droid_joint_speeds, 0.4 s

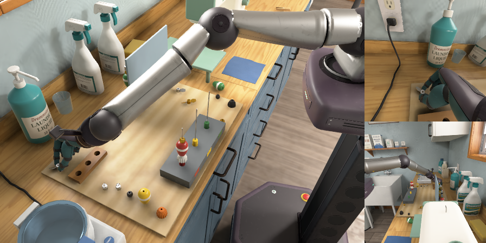R joints -13 88 43 41 75 -43 -51, 788 315 905, 32 38 -87, 77 -64 0, 3, tips 15 33 125, 16 58 126, 6 43 74, -10 40 66, -22 39 60. Torso joints 814. Base. Camera 338 780 1608, 15 -70 -70, -98 -22 0

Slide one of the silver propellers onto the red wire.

[0.04, -0.09, 0.00, 0.14, -0.01, -0.02, 0.04, 1.00, 0.002, 0.010, -0.005, 0.001, -0.011, -0.003, 0.001, 0.000, -0.009, 0.000, 0.000, -0.011, 0.001, 0.000, -0.007, 0.000, 0.000, 0.000, 0.000]
